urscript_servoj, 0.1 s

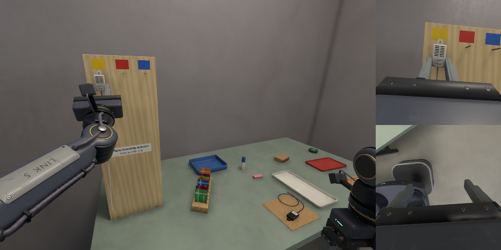R joints 8 -11 4 90 -19 99 -7, 304 -345 981, 0 0 -100, 0 -100 0, 110. L joints -26 9 -4 80 -140 43 -71, 580 259 1315, 83 32 47, 36 -93 0, 26. Torso joints 292. Base. Camera 65 -1 1353, 96 -1 -29, -1 -100 0
servoj([0.1369, -0.1885, 0.0724, 1.5767, -0.3396, 1.7211, -0.1220]) # right
rq_move(0) # right
servoj([-0.4553, 0.1488, -0.0771, 1.3980, -2.4481, 0.7534, -1.2472]) # left
rq_move(195) # left
set_torso([0.292])
set_base([0.000, 0.000, 0.0000])

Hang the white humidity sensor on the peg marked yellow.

servoj([-0.4418, 0.1685, -0.0837, 1.3734, -2.4575, 0.7371, -1.2302]) # left
rq_move(255) # left
set_base([0.000, 0.000, -0.0001])
